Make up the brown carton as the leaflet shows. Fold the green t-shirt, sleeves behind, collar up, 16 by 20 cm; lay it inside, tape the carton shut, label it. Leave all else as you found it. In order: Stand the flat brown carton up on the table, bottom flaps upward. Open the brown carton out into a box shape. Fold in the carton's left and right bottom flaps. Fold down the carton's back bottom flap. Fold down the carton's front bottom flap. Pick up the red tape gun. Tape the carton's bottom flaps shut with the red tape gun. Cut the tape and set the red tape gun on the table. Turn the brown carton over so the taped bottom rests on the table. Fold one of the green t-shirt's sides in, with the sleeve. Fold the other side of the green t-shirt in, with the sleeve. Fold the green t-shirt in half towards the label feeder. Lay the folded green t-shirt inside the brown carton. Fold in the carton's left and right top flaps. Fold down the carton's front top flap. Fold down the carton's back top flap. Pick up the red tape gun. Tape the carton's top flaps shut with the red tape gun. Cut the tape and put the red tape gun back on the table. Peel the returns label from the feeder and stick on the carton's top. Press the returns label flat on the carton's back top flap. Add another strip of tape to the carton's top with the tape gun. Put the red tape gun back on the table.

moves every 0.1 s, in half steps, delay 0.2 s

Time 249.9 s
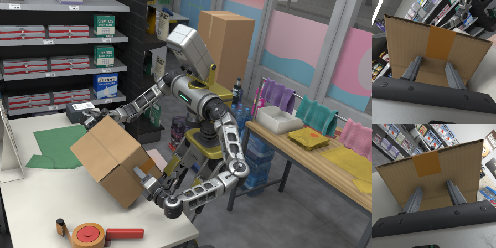C528 R437691567561499420460413471056e447706666 L478693514439501579540587529056e569681513

R512510492479498529500 L495504503482500530500
R509510491481498528500 L495502503482500530500
R509508491482498530500 L496502505482500530500
R509508491482500530500 L497502504482500530500
R509510491481500528500 L497502504482500530500
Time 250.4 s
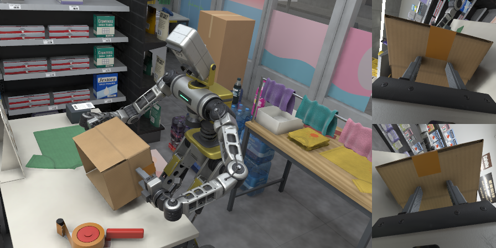C528 R437693566561499421484402489056e449707664 L478694513438501579515598510056e569683514

R509510491481498528500 L497504504482500530500
R509512491482498530500 L497506504482500530500
R509510491482500530500 L496506505482502530500
R509510491482500530500 L496504505482502530500
R508510489480500531500 L496504505482502530500
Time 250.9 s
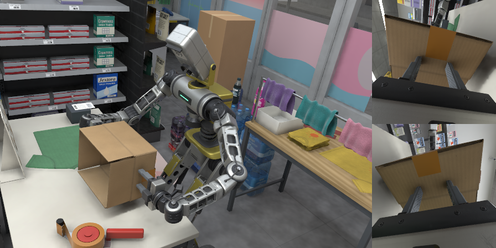C528 R438695565561499421510401509056e450708663 L479696512438501578490599490056e568685515

R508512489479500529500 L498506505482502530500
R509512491481500528500 L498506505481502528500
R507510492482500530500 L496504506481502528500
R506510490482500530500 L496506506482502530500
R508512489481502528500 L498506505482502530500
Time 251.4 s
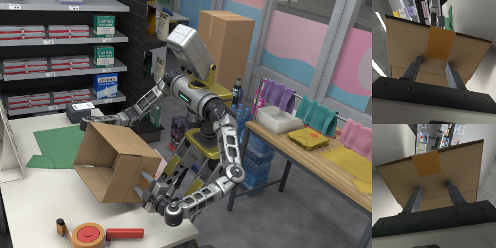C528 R438697564562499421535411529056e451709662 L479698512438501578466589471056e567687516

R508512489481502528500 L498506505480502531500
R506510490481502528500 L498506505479502529500
R506512490482500530500e510506488 L496510506481504528500
R507516492482500530500 L497514508479504529500
R505518493482500532500 L497514508478504527500
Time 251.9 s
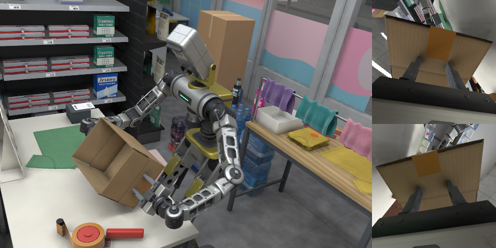C528 R439700564562499421556430544056e453710660 L480701511437501578445570455056e566690517

R505516493482500532500 L497514508477504525500
R504516491483500529500 L496514506478504527500
R504518491483500529500 L496516506478504527500
R505516493482500530500 L497514508477504525500
R505516493482500530500 L497514508477504525500
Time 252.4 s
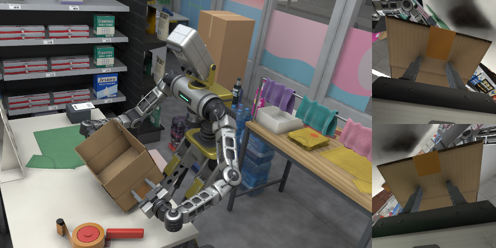C528 R439704563563502422571456555056e453710659 L480705510438503578430543443056e564692518

R505516493482500532500 L497514508476504528500
R505516493482502532500 L497516508476504528500
R505516493482502530500 L497516508477504525500
R504520491485500528500 L497520508478504523500
R503534492499500525500 L497534508477504507500
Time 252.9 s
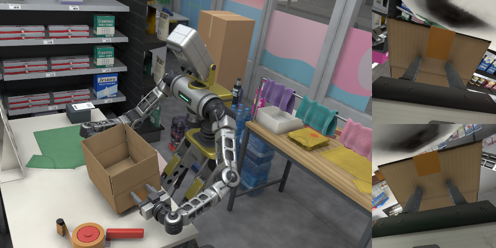C528 R439708563562506422578488561056e454711659 L480709510438506578423512437056e563694519

R504546494512502519500 L497546508478504493500
R504532495512502510500 L497532508487504493500
hold
hold
hold
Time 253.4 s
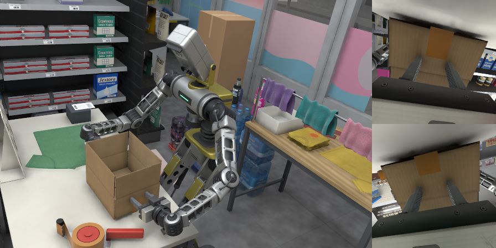C528 R439717563561517423578500562056e453710660 L480717510438517577422499437056e563694519

R503504492 L497504508
R504508491 L496510509
R505510493 L496512509
R505508493 L498510510
L498508510
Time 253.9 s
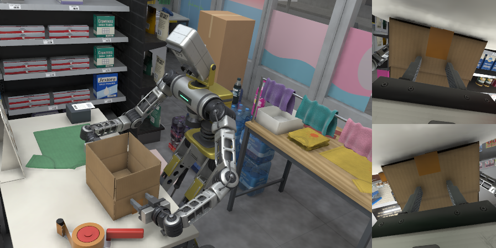C528 R439718563561517423578500562056e454710659 L480718509438517577422499437056e562694519

R504502491
hold
hold
R501500497 L502506504
R495496503503502501500 L505502497498502496500
R484478517511502508500 L516482483490502489500
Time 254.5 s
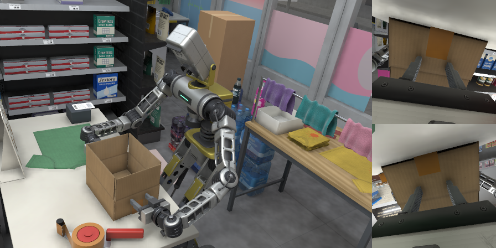C528 R439719563561517423578500562056e454710659 L480719510438516577422499438056e562695519

R476458532517500516500 L526456468481502485500
R483456538518496522500e471478526 L528448476473506487500
R497464533518492527497 L523452488470510490497
R502466530518492527500 L521454494469510491500
R502466530519490528500 L522454495467510492500
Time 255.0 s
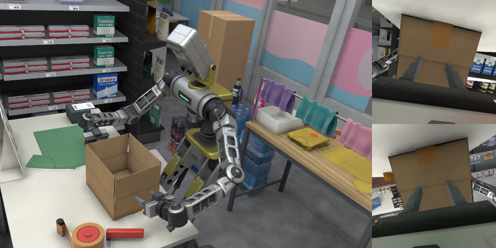C528 R435710571558537428577504564053e447706665 L486709505444537574419496442056e567685515

R502466530517488529500 L521454494467512492500
R501466529516488528497 L519454493469512491500
R499468530516490528500 L520452494469510491500
R499466530517490529500 L521452494467510492496
R500464531519488528500 L523452493466512491500
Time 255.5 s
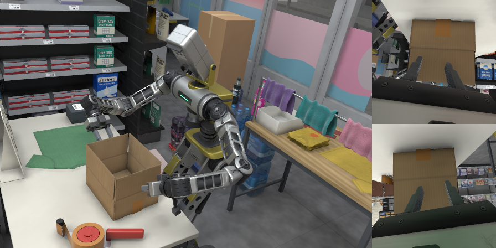C528 R436700579551563441568513572050e439696668 L492696503456563564413486453053e572675512

R500464531518488527500 L520452492468512490500
R499464530516490528500 L520452490469512491500
R499464530517490529496e474442507 L520452492469512491497
R498464530519490528500e472432512 L520452492469510491500e497468495
R499464532516488528500e477434512 L519454497470512493500e499464494
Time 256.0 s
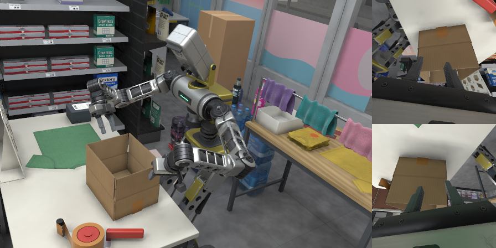C528 R436690587535584458556517581046e432683669 L498683501468584544407482468046e571667510

R503474537511480521500e482448518 L509470527475520495500e504468498
R509484540507472514500e489458526 L498486557483528498500e503480496
R510488542505470511500e491466531 L493494573486532498500
R509488540505468511500e493466530 L494496575488534499500
R510490542505468511500e494464528 L493496573488534499500e486490498
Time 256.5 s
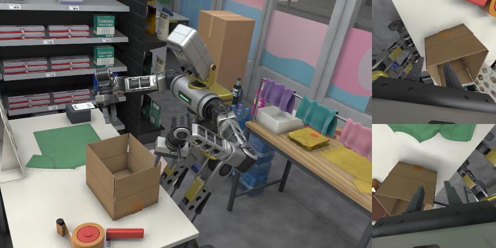C528 R437684598525593473535518592046e428669675 L499675511480593530402481493046e571660509

R509490543505470513500e495466530 L492494572488532499500e482482500
R509488543505470513500e497466529 L493494573488532499500e477484498
R509488540505468511500e499464528 L493496573487532497500e467484497
R509488540505468511500e500464527 L495496573487532497500e466480495
R508488541505470511500e501466529 L495494573488532499500e464470500
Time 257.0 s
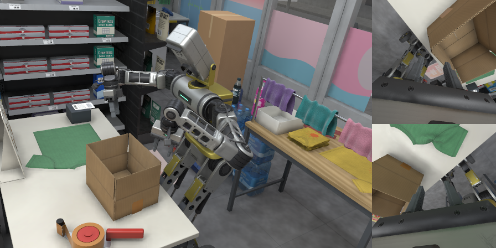C528 R439681609520597484503516599046e427660683 L497674531489597523405484526046e565657508

R508488541505470513500e503466528 L492494572488532499500e462464501
R508488541505468513500e506466529 L492494572488532499500e454464503
R508488541505470511500e506468529 L492494572488534499500e447466507
R508488541505470511500e508468529 L492494572488534499500e442464510
R508488541506468512500e509470531 L492494572487532500500e440456515
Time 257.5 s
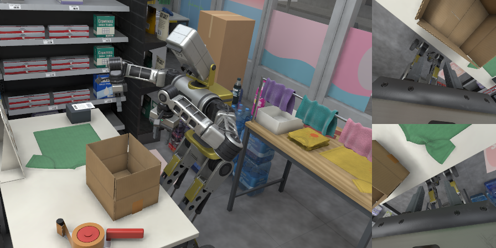C528 R441678621512599493473510596046e428650691 L495673551496599513418490556046e553648509

R508488541506470512500e511470530 L492494572487532500500e437454521
R508488541504470512500e514472531 L492494572487532497500e438448528
R508488537504472512500e513476529 L492494567487530497500e440452531
R505492522504482507500e508484516 L494496541493518499500e464472518
Le489492505
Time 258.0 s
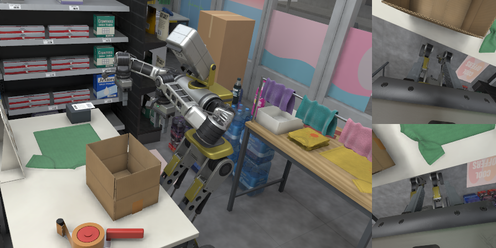C528 R443674632501600499446501584046e431642700 L492671570500600500438500579046e535635515

hold
L500500500
hold
R500500500 B500500495
B500500488
